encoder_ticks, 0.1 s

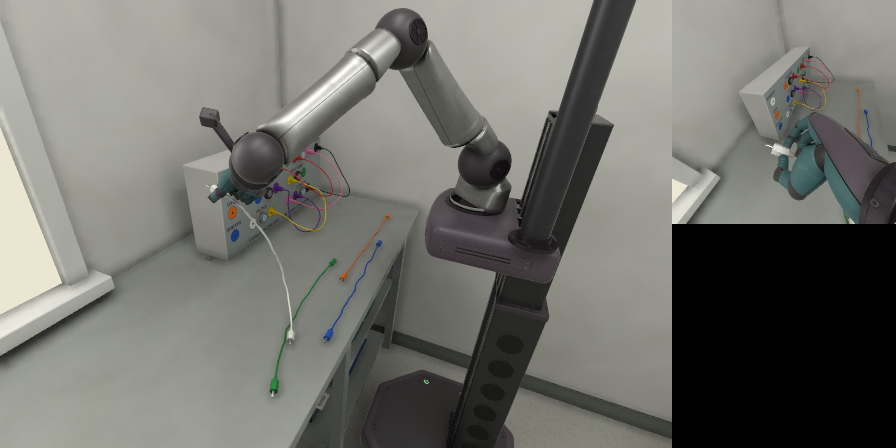R joints -41 46 23 77 107 -85 3, 550 354 1175, 72 9 -68, 12 -99 0, 2, tips 18 35 105, 18 58 107, 6 45 62, -10 43 55, -22 42 50. Torso joints 818. Base. Camera 74 862 1455, 34 -82 -45, -92 -40 4
1584,2570,2305,2919,3270,1076,2078,2,18,35,105,18,58,107,6,45,62,-10,43,55,-22,42,50,818,0,0,2048

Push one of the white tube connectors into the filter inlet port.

1501,2597,2312,2764,3272,963,2021,0,22,61,87,25,34,88,6,45,62,-10,43,55,-21,42,50,818,0,0,2048
